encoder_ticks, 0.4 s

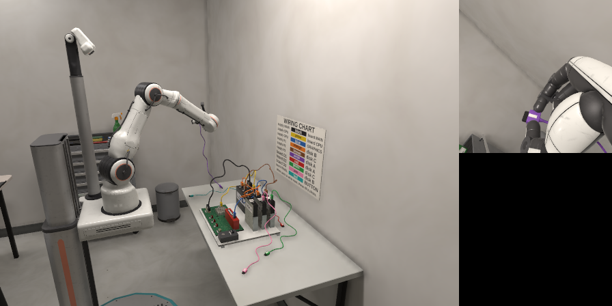R joints -27 26 96 83 64 -56, 550 543 477, -47 85 -22, 88 48 -2, 7, tips 25 46 154, 26 85 156, 9 64 89, -14 60 80, -31 60 72. Torso joints 591. Base. Camera 121 -1241 814, 33 90 -29, 94 -35 -1
1740,2339,3146,2997,2771,1409,7,25,46,154,26,85,156,9,64,89,-14,60,80,-31,60,72,591,0,0,2048

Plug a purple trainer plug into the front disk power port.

1733,2246,3193,3119,2672,1469,0,27,63,147,29,69,148,9,64,89,-15,60,79,-30,59,73,591,0,0,2048
